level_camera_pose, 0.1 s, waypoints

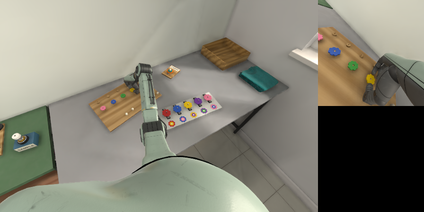R -181 724 659, 0 100 0, -72 0 70, 20, tips 22 29 128, 23 83 130, 8 52 90, -13 48 80. Base. Head 24 54. Camera 740, 0 81 59, 100 0 0
R455681415500600500428500570020t500500500i500500500m500500500r500500500 B500500500 E500500

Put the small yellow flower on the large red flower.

R455681415500600500429500570013t500505500i500496500m500500499r500499499 E497499
